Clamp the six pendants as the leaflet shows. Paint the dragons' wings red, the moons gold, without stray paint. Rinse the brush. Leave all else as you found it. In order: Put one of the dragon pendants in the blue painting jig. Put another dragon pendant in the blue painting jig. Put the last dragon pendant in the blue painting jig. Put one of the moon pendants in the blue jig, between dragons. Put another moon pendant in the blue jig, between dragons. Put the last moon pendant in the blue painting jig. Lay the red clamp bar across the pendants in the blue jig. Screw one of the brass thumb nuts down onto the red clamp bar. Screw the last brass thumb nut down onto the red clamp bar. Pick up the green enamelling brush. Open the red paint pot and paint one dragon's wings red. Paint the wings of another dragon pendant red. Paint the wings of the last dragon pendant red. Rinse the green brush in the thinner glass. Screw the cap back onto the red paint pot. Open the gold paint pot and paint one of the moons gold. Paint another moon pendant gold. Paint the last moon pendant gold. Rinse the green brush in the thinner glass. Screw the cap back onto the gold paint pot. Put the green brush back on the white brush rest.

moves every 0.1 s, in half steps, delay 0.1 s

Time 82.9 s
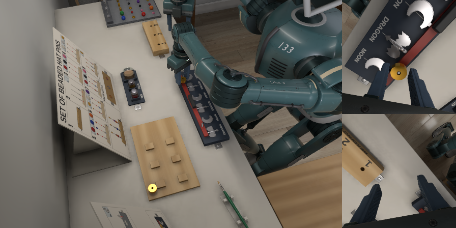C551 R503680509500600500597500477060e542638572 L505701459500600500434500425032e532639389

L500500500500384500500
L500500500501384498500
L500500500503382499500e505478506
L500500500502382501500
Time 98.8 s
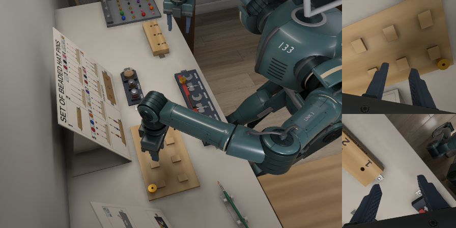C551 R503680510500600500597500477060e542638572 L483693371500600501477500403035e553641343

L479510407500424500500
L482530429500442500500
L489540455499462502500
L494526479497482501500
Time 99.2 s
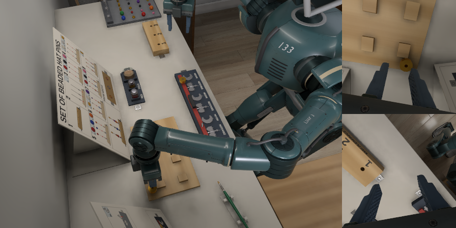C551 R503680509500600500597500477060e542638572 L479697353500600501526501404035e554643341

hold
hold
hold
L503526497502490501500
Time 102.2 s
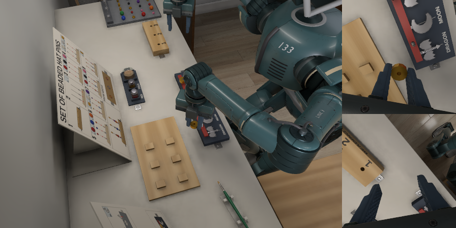C551 R503680509500600500597500477060e542638572 L514692400499600500595501468025e559633339

L540522554503474499500
L520516529502486501500
L507506511
L501500503500498500500
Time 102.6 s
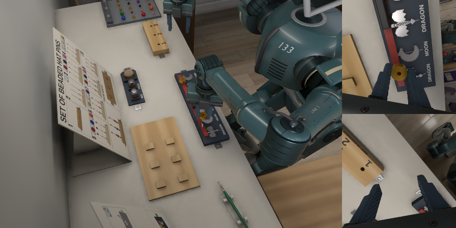C551 R503680509500600500597500477060e542638572 L521695410499600500599501484025e555631343

L500500500
hold
L499502496500496500500
L497506484500474500500
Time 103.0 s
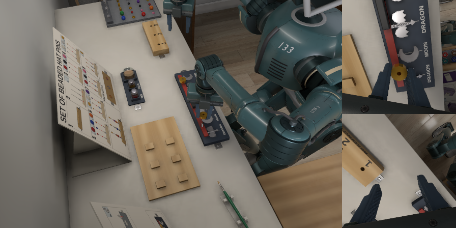C551 R503680510500600500597500477060e542638572 L521695410499600500599501485025e555631343

L494510473500454500500
L496508480500464500500
L499504491
hold
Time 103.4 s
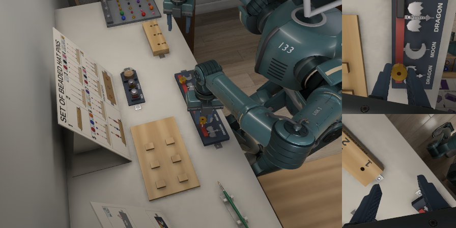C551 R503680509500600500597500477060e542638572 L520697406500600500600500508025e557632341

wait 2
L500502500
L500508500
L500510500
L499510502
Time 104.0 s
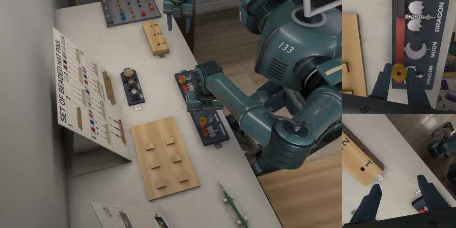C551 R503680510500600500597500477060e542638572 L520697406500600500600500508025e557632341

L499508502
L500510500
L500510500
L500508500
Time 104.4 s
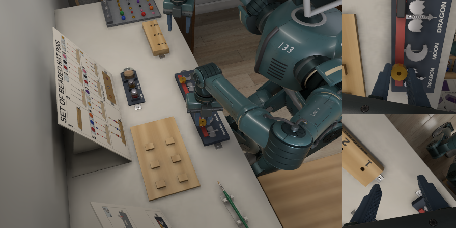C551 R503680510500600500597500477060e542638572 L520699406500600500600500508025e556633341

L500504500
hold
hold
L499504502500548500500e500500500
L499504502500596500500
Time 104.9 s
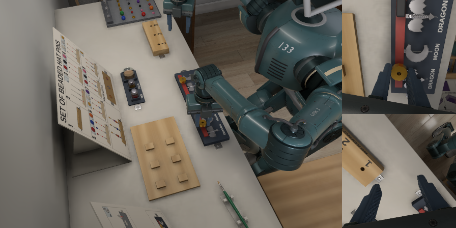C551 R503680509500600500597500477060e542638572 L520700406500600500600500508025e556634341

L499504502500618500500
L499504502500620500500
L499504502500620500500
L501504503500620500500e498510499
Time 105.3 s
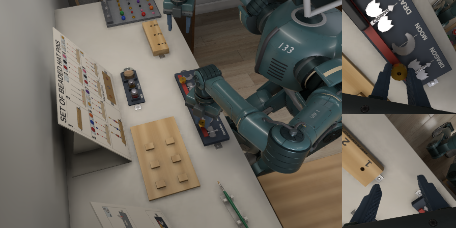C551 R503680509500600500597500477060e542639572 L520700406500600500578500437025e556636341

L502504501500620500500
L502504501497620501500
L502504501497620501500
L502504501498620499500
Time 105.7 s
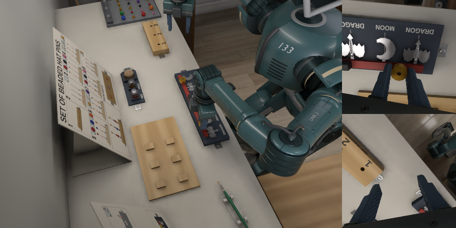C551 R503680510500600500597500477060e542639572 L520700406500600500502500400025e556638340

L502504501498620499500e498508499
L502504501498620499500
L500504500498620499500
L500502500498620499500
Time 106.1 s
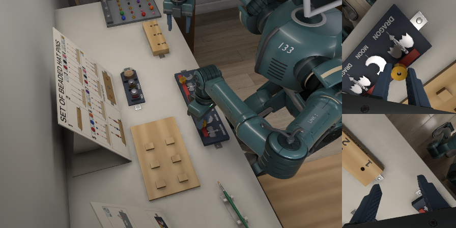C551 R503680510500600500597500477060e542639572 L520701406500600500425500433025e555640340

L501502498500620500500
L501502498499620502500e500506500
L501502498499620502500
L500502500497620501500
